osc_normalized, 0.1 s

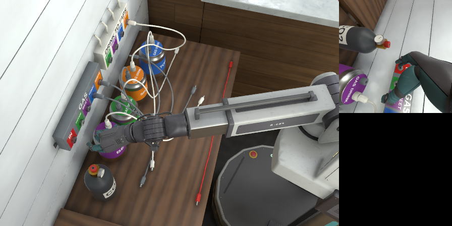R 662 444 1060, 76 -22 -61, 28 96 0, 93, tips 15 -8 122, 24 103 119, 6 102 123, -9 32 78, -19 33 71. Base. Camera 194 771 2155, 26 -42 -87, -85 -53 0

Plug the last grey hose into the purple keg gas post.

[-0.094, -0.007, 0.005, 0.050, 0.023, -0.017, -0.68, 0.000, 0.022, 0.000, 0.000, -0.022, 0.005, 0.000, -0.020, 0.000, 0.000, 0.000, 0.000, 0.000, 0.000, 0.000, 0.000, 0.000, 0.000]
